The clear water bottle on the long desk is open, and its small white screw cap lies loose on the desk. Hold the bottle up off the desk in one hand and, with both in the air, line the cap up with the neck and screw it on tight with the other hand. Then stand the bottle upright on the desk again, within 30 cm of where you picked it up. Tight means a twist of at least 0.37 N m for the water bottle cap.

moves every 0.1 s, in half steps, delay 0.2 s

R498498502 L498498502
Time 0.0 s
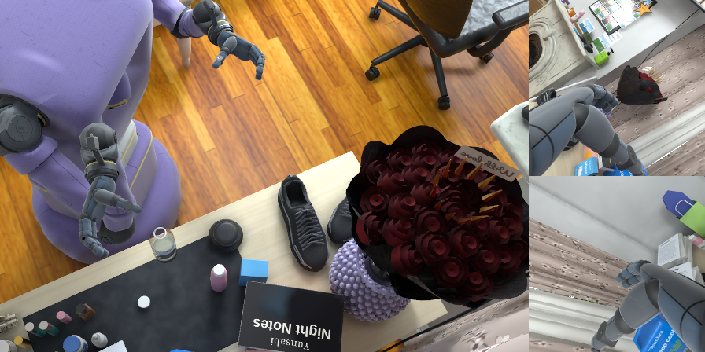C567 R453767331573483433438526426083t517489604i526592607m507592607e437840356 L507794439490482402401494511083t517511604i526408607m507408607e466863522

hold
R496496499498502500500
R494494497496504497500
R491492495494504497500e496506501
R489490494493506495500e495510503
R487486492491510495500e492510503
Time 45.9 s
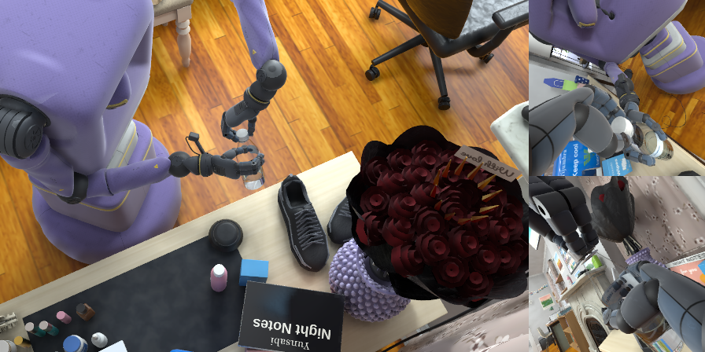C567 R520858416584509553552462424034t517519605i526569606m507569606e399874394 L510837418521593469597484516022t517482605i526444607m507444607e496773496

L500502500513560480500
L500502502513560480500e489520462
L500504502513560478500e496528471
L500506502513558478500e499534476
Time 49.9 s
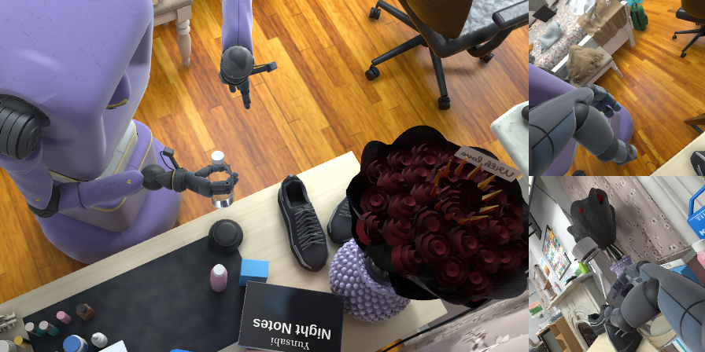C567 R501857399588506547547471417025t517523604i526564605m507564605e380875383 L510822439521593469539463416058t517497605i526423607m507423607e496771502

R424500421514510502500e423482505
R427504419514512502500e427484528
R429508415516514502500e436482525
R433512414516514502500e447482521
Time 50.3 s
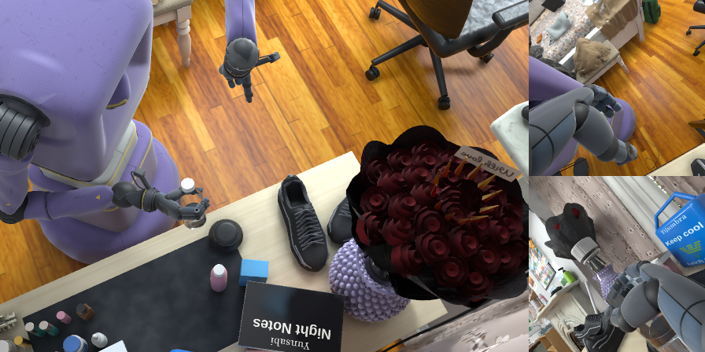C567 R484857381591503541541480411025t517523604i526564605m507564606e362871379 L510822441521593469546462419058t517497605i526423607m507423607e496769505

R441520419516512502500e459484518
R464538442512510502500
R485554464508508501500
R502548484
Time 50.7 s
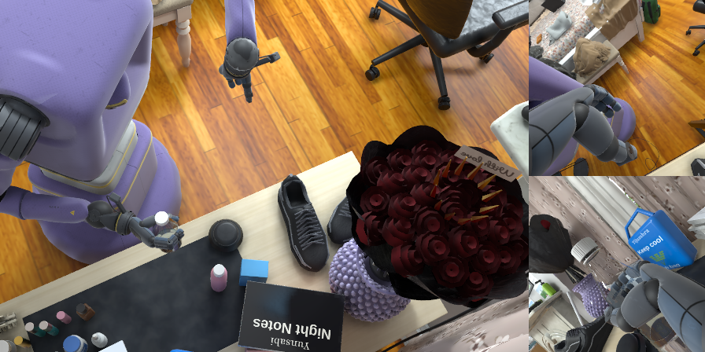C567 R470860362594500533533492406025t517523604i526564606m507564606e349867384 L510822441521593469546462419058t517497605i526423607m507423607e496769505

R508534499
R506516503 L498496502
R500504502500500502500
hold
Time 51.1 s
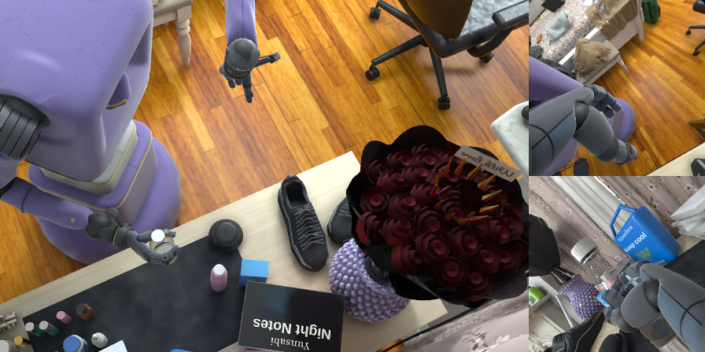C567 R470870357596499530530496405025t517523604i526564606m507564606e353870394 L510822441521593469546463419058t517497605i526423607m507423607e496769505

hold
hold
hold
R500496502
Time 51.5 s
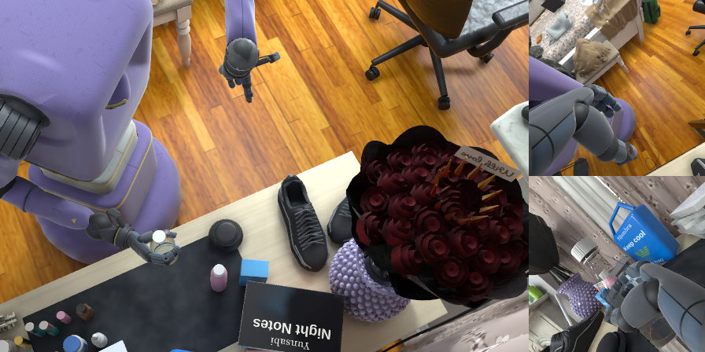C567 R470871356596500530530496405025t517523604i526564606m507564606e353870394 L510821441521593469545462419058t517497605i526423607m507423607e496769505

hold
R500496502
hold
hold
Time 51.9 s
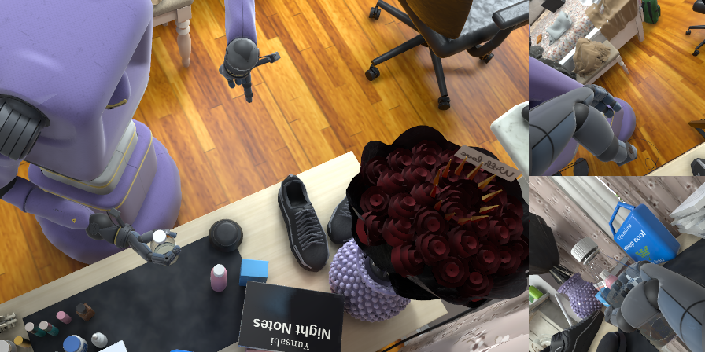C567 R470871357596500530530496405025t517523604i526564606m507564606e353870394 L510821441521593469545462419058t517497605i526423607m507423607e496769505

R496506501
R496516501498500502500
R496520501
R496516501498500502500
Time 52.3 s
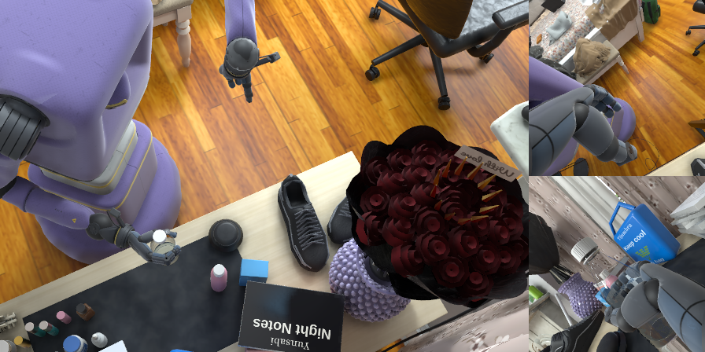C567 R470872357596500530530496405025t517523604i526564606m507564606e353870394 L510821441521593469546462419058t517497605i526423607m507423607e496769505

R498512502
R498508502
hold
hold
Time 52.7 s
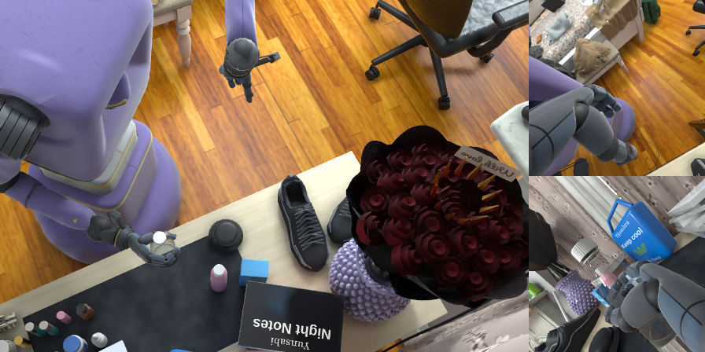C567 R469876357595502530530495405025t517523604i526564606m507564606e355870398 L510821441521593469546462419058t517497605i526423607m507423607e496769505

Rt504517496i500487496m500494499
R498498500t501506499i500495499m500498500
R498496500t500499500i500501500m500501500
Rt500498500i500503500m500503500
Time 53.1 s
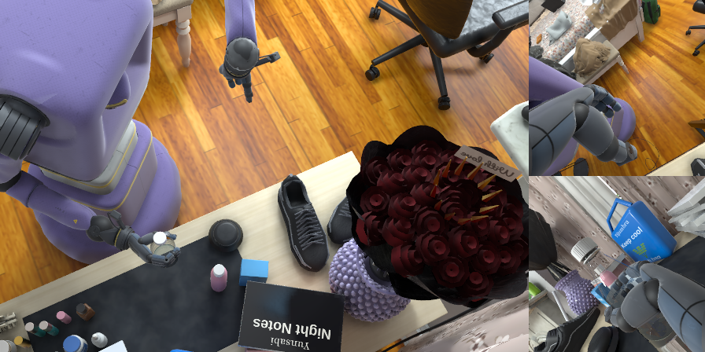C567 R469876357595502530530495405025t517523604i526564606m507564606e355870399 L510821441521593469545462419058t517497605i526423607m507423607e496769505

Rt500497500i500504500m500504500
Rt500481501i500517500m500517500
Rt501471500i500529499m500523500
Rt502472498i500528498m500517500
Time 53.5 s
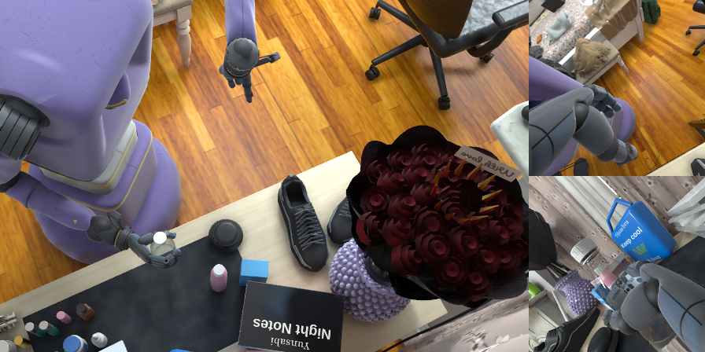C567 R469876357595502530530495405034t516518604i526568606m507568606e355870398 L510821441521593469546462419058t517497605i526423607m507423607e496769505

Rt501485497i500512499m500510500
Rt500496499i500502501
hold
hold
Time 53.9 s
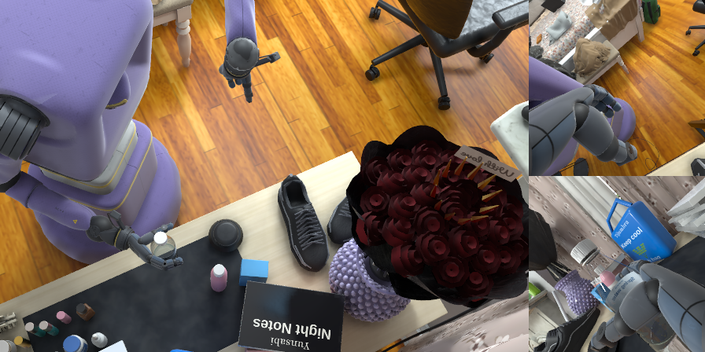C567 R469876357596502530530495405083t518489604i526593606m507593606e355870398 L510821441521593469545462419058t517497605i526423607m507423607e496769505

hold
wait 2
R496498501
R482496497
R467496491
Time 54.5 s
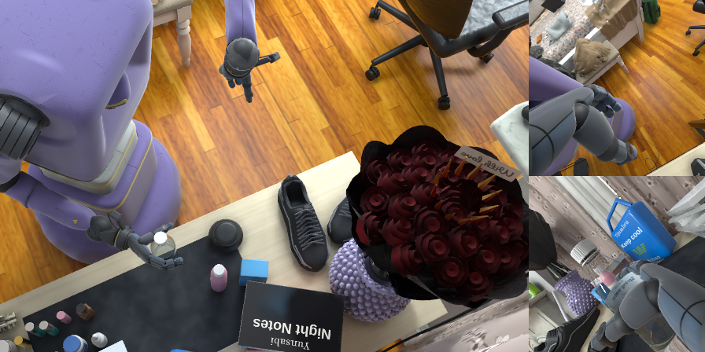C567 R469876357595502530530495405083t517489604i526592607m507592607e355870398 L510821441521593469545462419058t517497605i526423607m507423607e496769505

R451494487
R442494484
R438492483e456478498
R438488483e454474494
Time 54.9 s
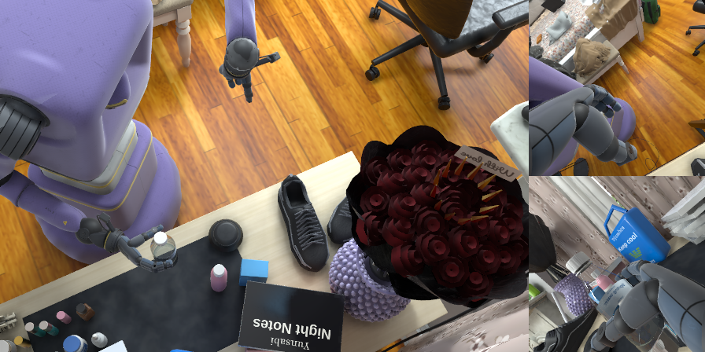C567 R461876354596502530530495405083t517489604i526592607m507592607e350868399 L510821441521593469545462419058t517497605i526423607m507423607e496769505

R438474481
R438456483
R442444484
R450440485
